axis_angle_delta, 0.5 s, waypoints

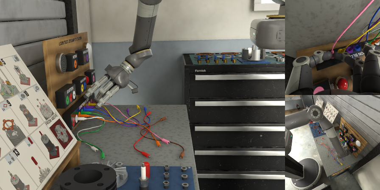R 757 -85 65, 60 39 -69, -21 92 33, 2, tips 0 -14 159, 30 95 176, 0 11 161, -30 95 176. Base. Camera 275 1131 411, 22 -94 -24, -97 -22 -3

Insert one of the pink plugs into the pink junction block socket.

position: 0.7 0.3 0.2; rotation: 0.06 -0.99 -0.11 0.1; gripper: 0.0; thumb: 0.0 2.3 -1.7; index: 0.0 0.0 0.0; middle: 0.0 -3.7 -3.3; ring: 0.0 0.1 -0.1
base: 0.0 0.0 0.0
